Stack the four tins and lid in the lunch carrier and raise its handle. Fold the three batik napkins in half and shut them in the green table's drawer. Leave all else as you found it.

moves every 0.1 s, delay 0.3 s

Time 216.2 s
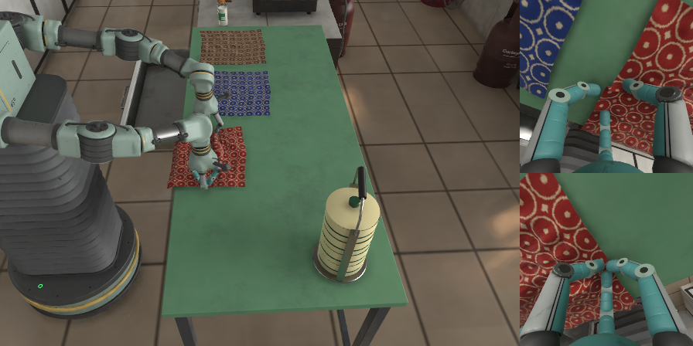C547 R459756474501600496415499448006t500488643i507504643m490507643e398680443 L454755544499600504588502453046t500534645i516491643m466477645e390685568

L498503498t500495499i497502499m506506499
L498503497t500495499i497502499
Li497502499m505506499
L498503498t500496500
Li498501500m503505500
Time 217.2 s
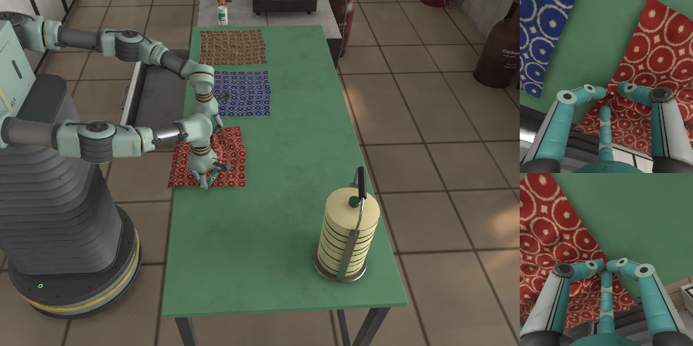C547 R459756474501600496415499448006t500488643i507504643m490507643e398680443 L455756542500600504589502454026t500525645i508496643m476484645e390685567

Li498501500m503503500
Lt500496500
hold
Lt500498501i500500501m500501501
L496503501t500497500i499500501m501502500
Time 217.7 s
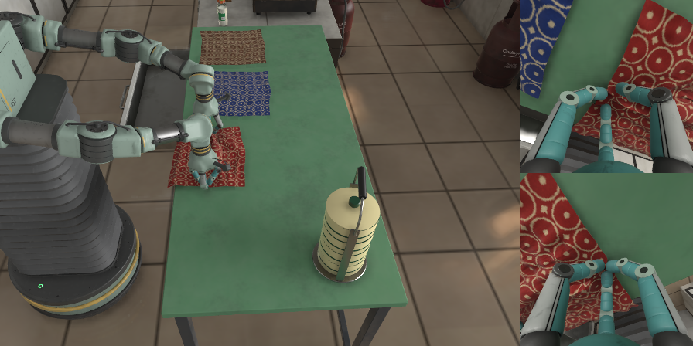C547 R459756474501600496415499448006t500488643i507504643m490507643e398680443 L455756542501600504588502453021t500523645i506497643m478486645e390685567

Lt500496499i498501499m503503499
Lt500495499i497502499
L496503500i497502499m503503499
hold
L495504500t500495499
Li498501500m502501500
L495504500
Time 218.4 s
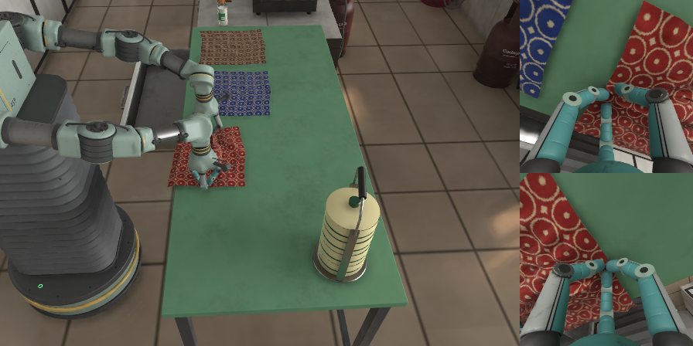C547 R459756474501600496415499448006t500488643i507504643m490507643e398680443 L455756542501600504588501453014t500521645i503499642m481489644e390685567

Lt500495499
L495504499m502502499
Li499500499
Lt500496499i499501499m503502499
L495503499t500496499
hold
L495504500i499500500
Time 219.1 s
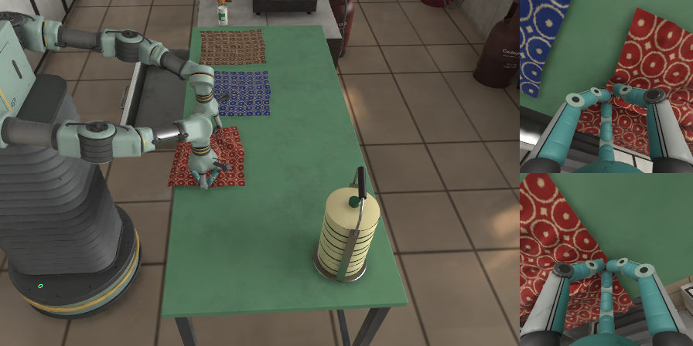C547 R459756474501600496415499448006t500488643i507504643m490507643e398680443 L455756541501600504589501454010t500518645i500500642m482490644e390685566

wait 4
Lt500497500i499501500
hold
hold
Lt500496499i498501499m502501500
hold
hold
hold
Rt500503499i495497498m505497498 Lt500493498i495503497m506503498
Rt500505499i493496497m506496497 Lt500492497i493504496m507504497
R495503501m506496497 L495503500t500492497
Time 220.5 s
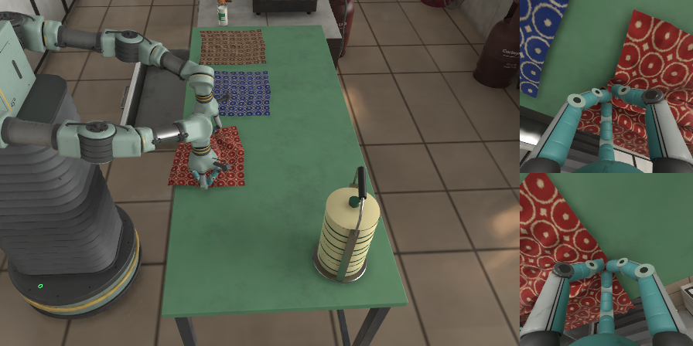C547 R459756474501600496415499448006t500488643i507504643m490507643e398680443 L455756541501600504588501453008t500517645i500500642m484491644e390685566

R495502501 L495502501t500491497m507504497
R495500501t500505498i493496496m505497498 L495501501
R495499500t500505498 L495499501i493504495
R495496500m504497498 L495497501i492504495m508504496
R495494500t500505498i492496496 L495495501t500491496
R496491501m504496497 L495492501i492505495m508505496
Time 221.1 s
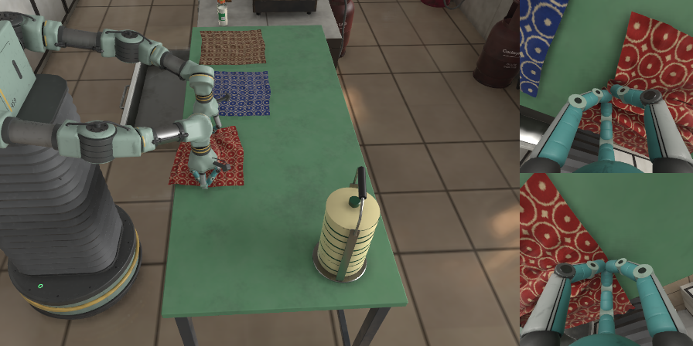C547 R459756475500600496415498448001t500490643i507503643m494505642e398680443 L455756541501600504588502453006t500515645i499501643m485491644e390684566

R496490500t500505498m505496497 L496490501
R497488500t500506498 L496488500
R497487499i493497496 L496487500
R497487499m506496497 L496487500
R497488500t500506497i493496496 L497488500
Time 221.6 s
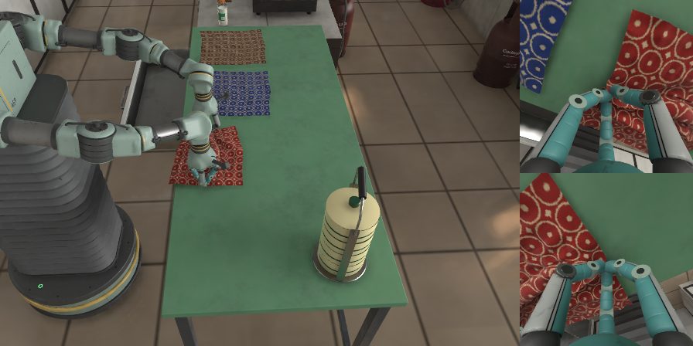C547 R458753475500600496415498448000t500491644i505502643m493505642e399678441 L454753541500600505588502453006t500515645i499501643m486491644e390683568

R496490500m506495497 L497489500
R497490500i493496496 L497490500
R497491500m507495496 L497491501
R497492500t500507497 L497493501
R497494500 L497494500
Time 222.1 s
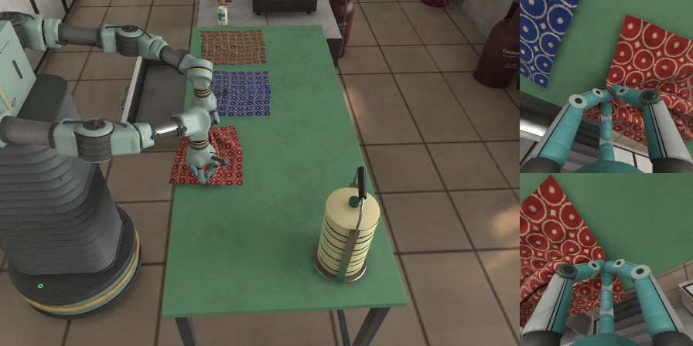C547 R458749475500600496415498448000t500491644i504502643m493505643e399675440 L454749541500600505588502453006t500515645i499501643m486491644e390680570

R498495500i493496496 L497495500
hold
hold
Ri492496496
hold
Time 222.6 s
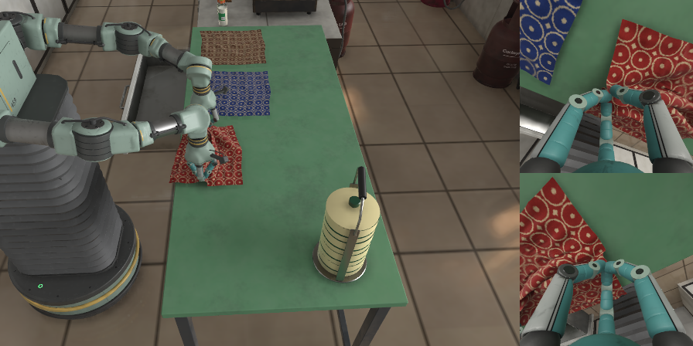C547 R457747475500600496415498448000t500491645i504502643m493505643e399674439 L453747541500600505588502453006t500515645i499501643m486491644e391679571

hold
Rt500507496i492496495m508495495
hold
R497497499 L498497500
R497495499 L498495500
R497492499 L497492500
R496489499 L496489500
R496485500 L495485501
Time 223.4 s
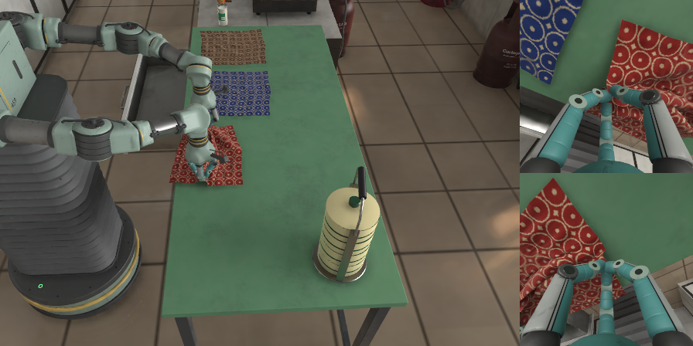C547 R457747475500600496415498448000t500491645i503502643m493505643e399673439 L453747541500600505588502453006t500515645i499501643m486491644e391679571

R495481500 L495481501
R495478500 L495479501
R495477499 L495477501
R495477499 L494477500
R495477499 L494476500
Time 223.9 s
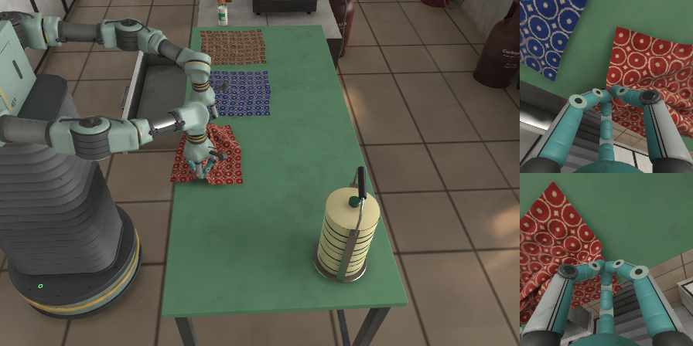C547 R456741475500600496415498448000t500491645i503502643m493505643e399670437 L452741541500600505588502453006t500515645i499501643m486492644e391676573

R495477499 L494477500
R495476499 L495477501
R495477499 L494477501
R494477499 L494477501
R493477499 L493477500
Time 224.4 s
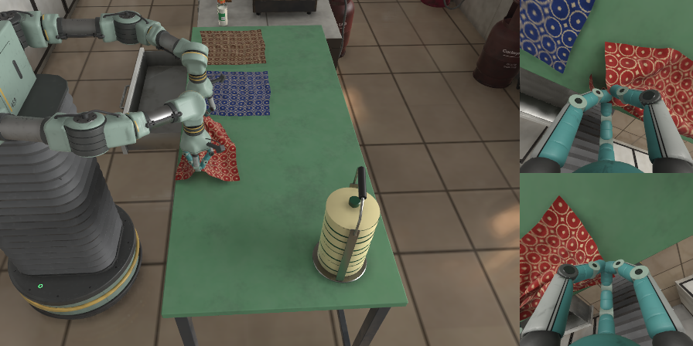C547 R455733474500600496415498448000t500491645i503502643m493505643e398664435 L451733541500600505588502453006t500515645i499501643m486492644e390670576

R492478499 L491478500
R490478499 L489479500
R487481499 L486480500
R485482499 L485482500500499500500
R482484498500499500500 L482484500
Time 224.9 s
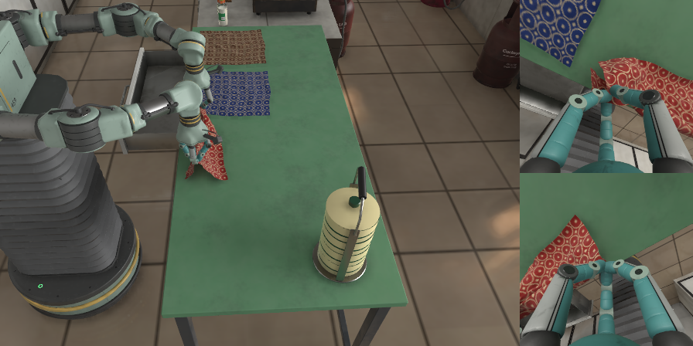C547 R454725474500600496415498448000t500491645i503502643m493505643e398658432 L449725541500600505588502453006t500515645i499501643m486492644e390665579

R480486498 L480487499
R479489498 L479490499
R478492499500499500500 L478491499
R477494499 L478493499499499500500e497503511
R477494499 L477494499e497504511
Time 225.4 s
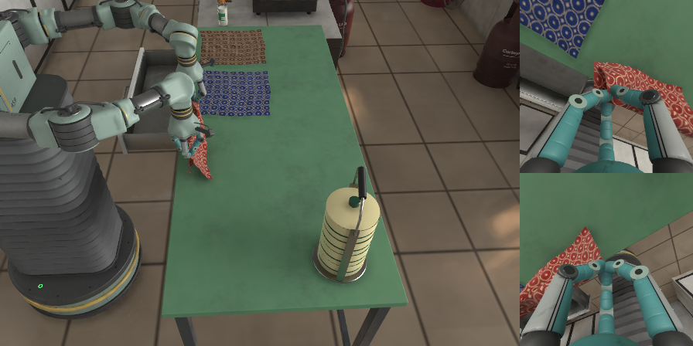C547 R448719473500600496415498447000t500491645i503502643m493505643e396654426 L443719541500600505589502454006t500515645i499501643m486492644e388661584

R477494498 L477495499
R477495498500499500500 L477496499500499501500
R477495498 L477495499
R477496498 L477495499
R477495498500499501500 L477495499500499500500
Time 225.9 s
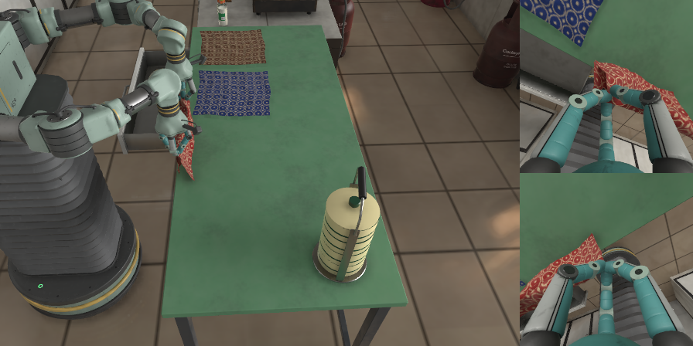C547 R438716473500600496416498446000t500491645i503502643m493505643e394652420 L434716541500600504589502455006t500515645i499501643m486492644e386662590

R477495499 L477495499
R477495499 L477496499
R479495499500499500500 L478496499
R481496499 L481496499
R485496499 L484496499
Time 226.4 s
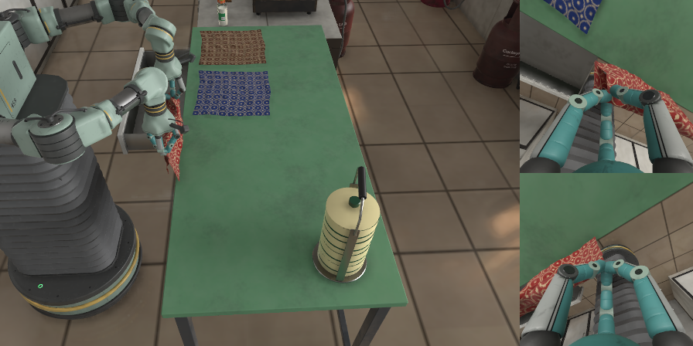C547 R429715472500600496416498445000t500491645i503502643m493505643e392651415 L425715540500600504590502456006t500515645i499501643m486492644e384662595

R488497499 L488497499
R491498499 L491497500500499500500
L495498500
R497499500
hold
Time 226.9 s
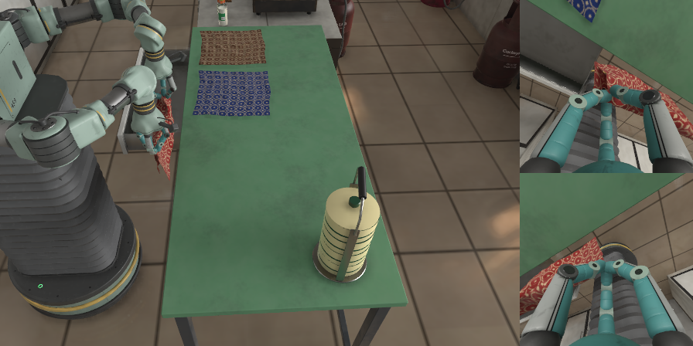C547 R424714471500600496417498445000t500491645i503502643m493505643e390650412 L419714540500600504590502456006t500515645i499501643m486492644e383661597

hold
hold
hold
hold
hold
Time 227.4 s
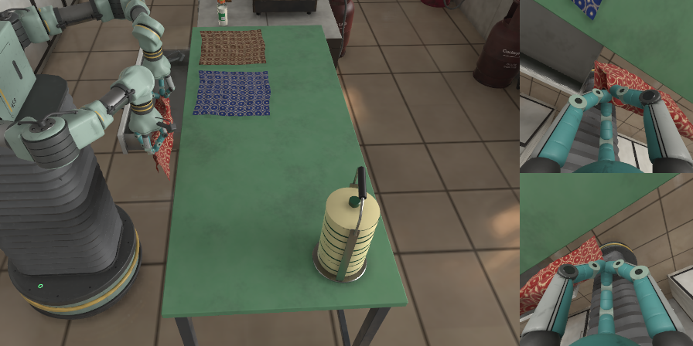C547 R423714471500600496417498445000t500491645i503502643m493505643e390650411 L419714540500600504590502457006t500515645i499501643m486492644e383661597

B500502500
B500509500
R499499501 B499520500
Lt500491496 B499531501
B499541501
B499551501
Li491505494 B498559501
B498564501
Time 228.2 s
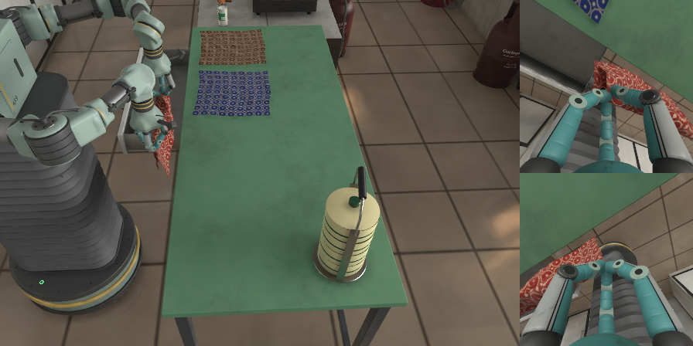C547 R422714479500600496417498444000t500491645i503502643m493505643e390650423 L418714547500600505590502457006t500515645i499500643m486491644e381662609

B498568501
B498571501
B497573502
B497572502
B498569502
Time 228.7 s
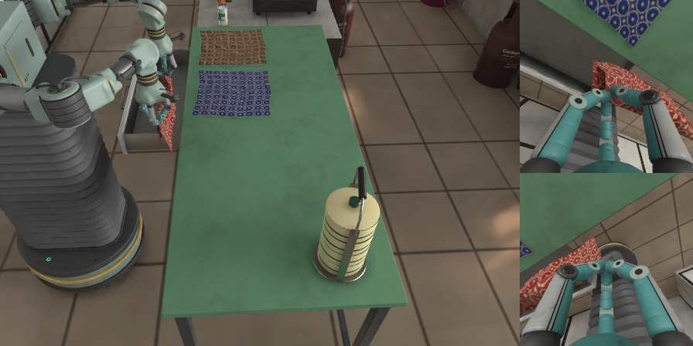C547 R420714511500600496417498444000t500491645i503502643m493505643e387650454 L415714579500600504590502457006t500514645i499500643m486491644e378661640

B498565501
B498559501
B498552501
B499543501
B499533501
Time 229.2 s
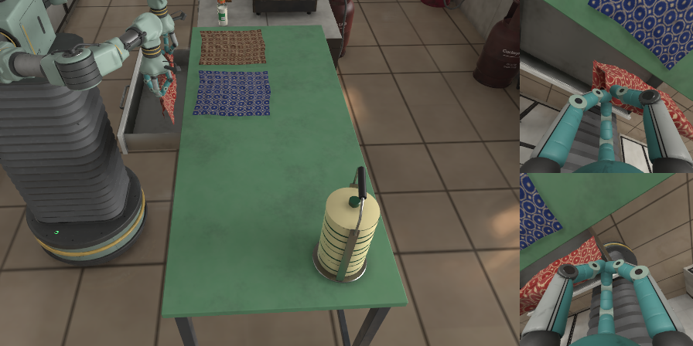C547 R416714549500600496417497444000t500491645i503502643m493505643e384650488 L411714617500600504591502458006t500514645i499500643m486491644e374661674

B500523500
B500512500
hold
hold
hold
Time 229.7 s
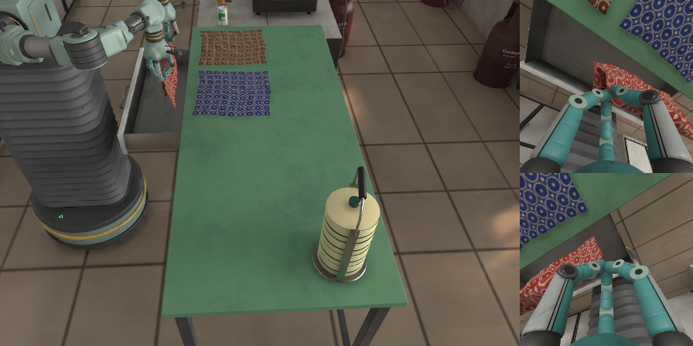C547 R414714565500600496417498444000t500491645i503502643m493505643e382650503 L409714633500600504591502458006t500514645i499500643m486491644e373661689

hold
hold
R499498502
hold
hold
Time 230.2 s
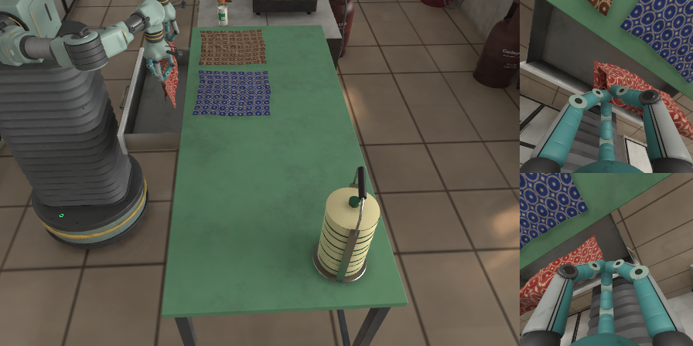C547 R415714564500600496417498444000t500491645i503502643m493505643e382650504 L409714632500600504591502458006t500514645i499500643m486491644e372661689

hold
hold
hold
hold
R499501501 L499501501
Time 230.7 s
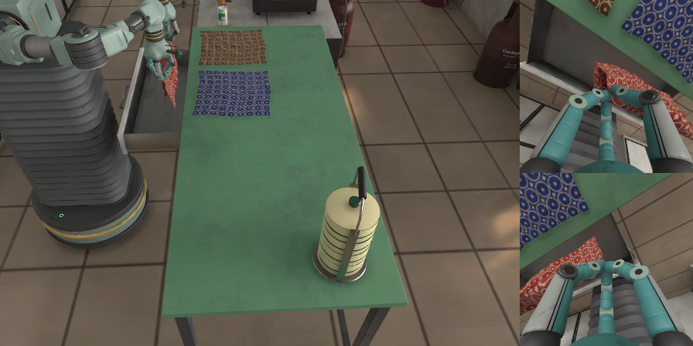C547 R415714564500600496417498444000t500491645i503502643m493505643e382650504 L409714632500600504591502458006t500514645i499500643m486491644e372661689

R499503502 L499503502
R499507503 L500507503
R500510504 L500510504
R500514506 L500514506
R500517507 L500517507
R500519508 L501519508
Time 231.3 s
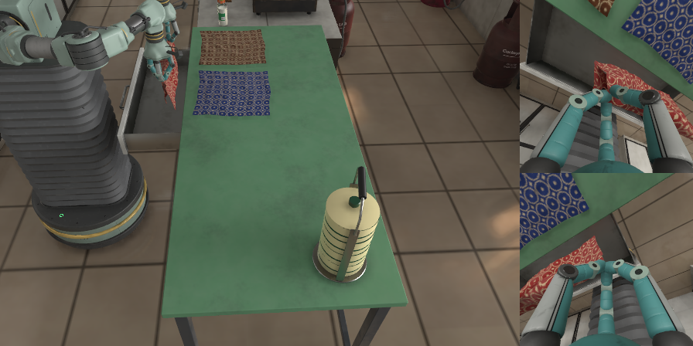C547 R415716565500600496417498444000t500491645i503502643m493505643e383652504 L409716633500600504591502458006t500514645i499500643m486491644e372663690

R501519508 L501519508500501500500
R501519508 L501519508
R501520508 L501520508
R500520508 L501520508
R500520508 L501520508
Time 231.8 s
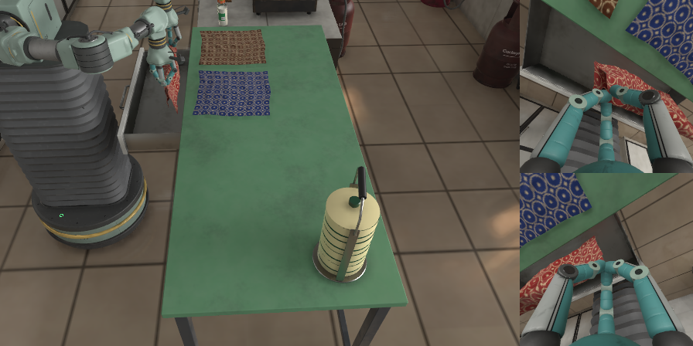C547 R415724568500600496417497444000t500491645i503502643m493505643e385656507 L410724636499600504590502457006t500514645i499500643m486491644e371667692

R501519507 L501519507
R501519507500501499500 L501519507
R501519507 L501519507500501499500
R500520508 L502519508
R500520508 L501520508
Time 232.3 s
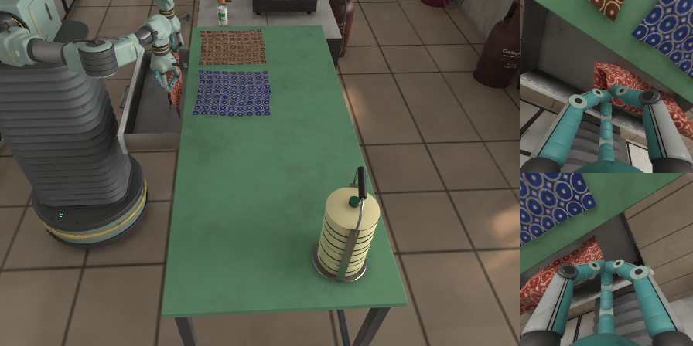C547 R416733571500600496417498444000t500491645i503502643m493505643e386662510 L411733639499600504590502457006t500514645i499500643m486491644e370673694

R500520507 L500520508
R498520506 L498520506
R495520505 L496520505
R492519503 L493519503
R490519501 L490519502
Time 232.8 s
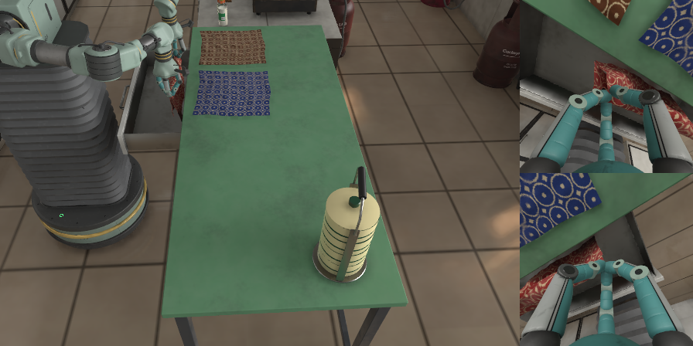C547 R417742574500600496417498444000t500491645i503502643m493505643e388668513 L412741642500600504590502456006t500514645i499500643m486491644e368678695

R488518500 L488518500
R487518499 L487517499
R486517499 L486517499
R486516499 L486517499
R485517499 L486517499
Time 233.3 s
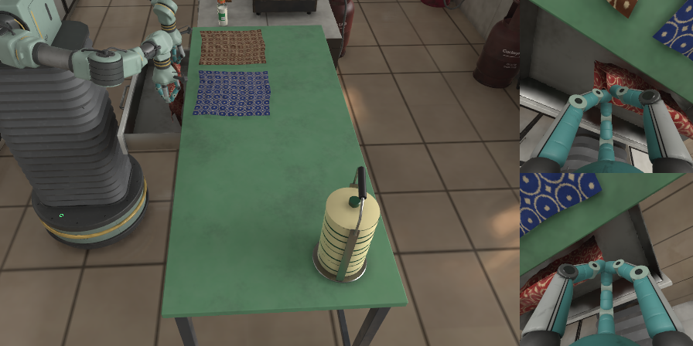C547 R413750575501600496417498444000t500491645i503502643m493505643e387673514 L408749643500600504590502456006t500514645i499500643m486491644e367683697

R486516499 L486517499
R485517499 L486516499
R485516499 L485516499
R485516498 L485516499
R485516498 L485516499
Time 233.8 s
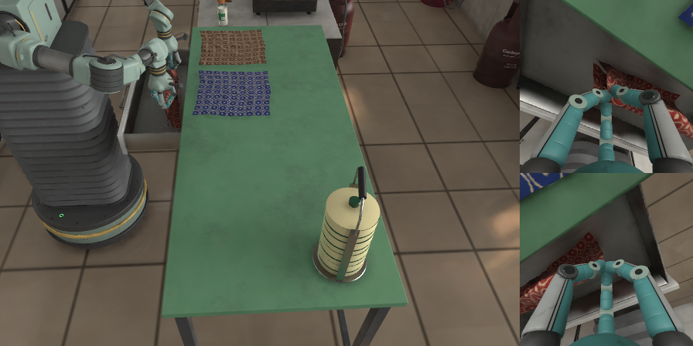C547 R408756574500600496417498444000t500491645i503502643m493505643e387678512 L403756643500600504590502456006t500514645i499500643m486491644e364688698

R485517498 L485516499
R485516499 L485516499
R485516499 L484517499e494516500
R485516499 L485516499e494516500
R485516499 L485516498
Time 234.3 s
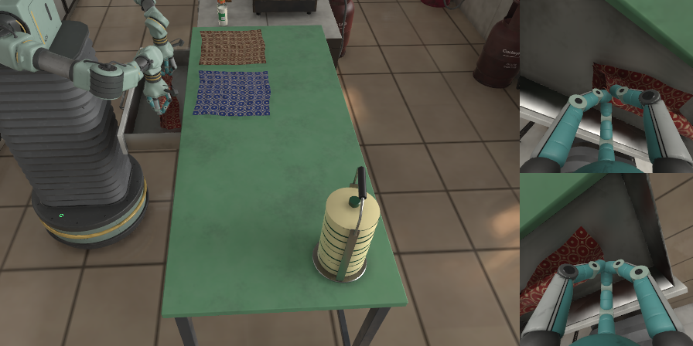C547 R402763574500600496417498444000t500491645i503502643m493505643e385683511 L398763642500600504590502456006t500514645i499500643m486491644e362692699

R485517499 L485516499
R485516499 L485516498
R485516499 L485516499
R485516499 L485516498
R485516499 L485516499
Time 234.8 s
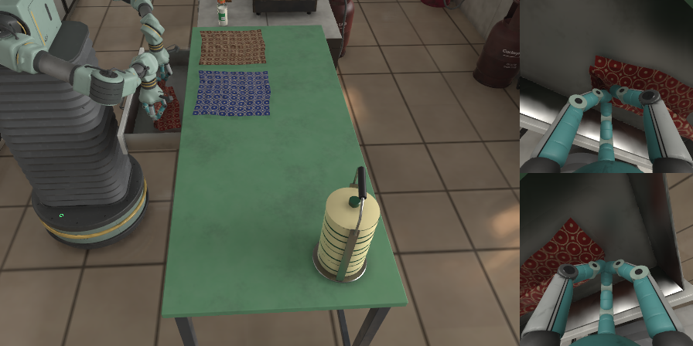C547 R397770574500600496417498444000t500491645i503502643m493505643e384688511 L392770642500600504590502456006t500514645i499500643m486491644e359698700

R485517499 L485517499
R485517499 L485517499
R486517499 L486517499
R487517499 L487517499
R489515499 L489515499
